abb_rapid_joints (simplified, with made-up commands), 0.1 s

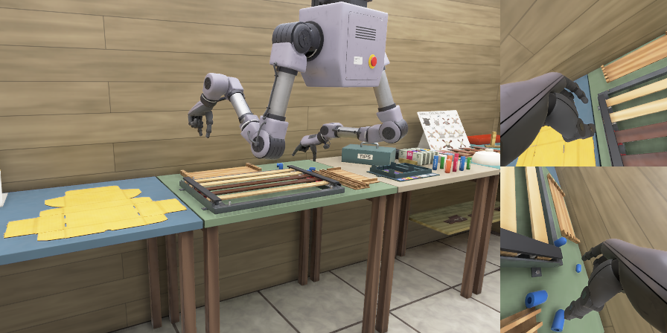R joints -23 13 113 17 -32 -35, 416 -320 90, 44 -23 -87, 82 51 27, 66, tips 15 -8 124, 26 102 126, 5 43 74, -11 40 66, -27 37 59. L joints 1 11 134 9 -97 8, 429 299 259, 0 0 -100, -100 -1 0, 26, tips 15 -18 124, 23 -75 125, 5 -43 74, -11 -40 66, -27 -38 59. Torso joints 731. Base. Camera -791 1159 462, 72 -66 -22, -67 -74 0
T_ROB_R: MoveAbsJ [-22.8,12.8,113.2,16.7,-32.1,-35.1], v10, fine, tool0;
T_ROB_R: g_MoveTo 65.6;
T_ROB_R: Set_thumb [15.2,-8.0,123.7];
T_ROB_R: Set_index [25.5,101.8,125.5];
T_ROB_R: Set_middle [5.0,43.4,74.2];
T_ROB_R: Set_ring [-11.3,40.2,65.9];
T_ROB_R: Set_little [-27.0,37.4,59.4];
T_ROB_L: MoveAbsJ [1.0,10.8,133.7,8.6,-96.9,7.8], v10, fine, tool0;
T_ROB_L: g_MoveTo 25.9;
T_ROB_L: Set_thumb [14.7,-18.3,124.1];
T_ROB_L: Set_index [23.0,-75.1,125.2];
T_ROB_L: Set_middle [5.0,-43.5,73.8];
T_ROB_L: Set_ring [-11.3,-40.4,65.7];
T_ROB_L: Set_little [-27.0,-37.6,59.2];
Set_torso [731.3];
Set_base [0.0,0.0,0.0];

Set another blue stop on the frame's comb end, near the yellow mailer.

T_ROB_R: MoveAbsJ [-22.6,10.6,113.2,10.6,-33.8,-26.8], v300, fine, tool0;
T_ROB_R: g_MoveTo 50.3;
T_ROB_R: Set_thumb [15.2,4.4,124.1];
T_ROB_R: Set_index [24.6,91.8,125.5];
T_ROB_R: Set_middle [5.0,43.2,74.6];
T_ROB_R: Set_ring [-11.4,40.2,66.0];
T_ROB_R: Set_little [-27.3,37.3,59.3];
T_ROB_L: MoveAbsJ [1.0,10.9,133.7,8.7,-96.9,7.9], v10, fine, tool0;
T_ROB_L: g_MoveTo 26.1;
T_ROB_L: Set_thumb [14.5,-18.6,124.1];
T_ROB_L: Set_index [22.5,-75.0,125.2];
T_ROB_L: Set_middle [5.0,-43.5,73.9];
T_ROB_L: Set_ring [-11.4,-40.4,65.8];
T_ROB_L: Set_little [-27.2,-37.9,58.7];
Set_base [0.1,0.0,0.0];
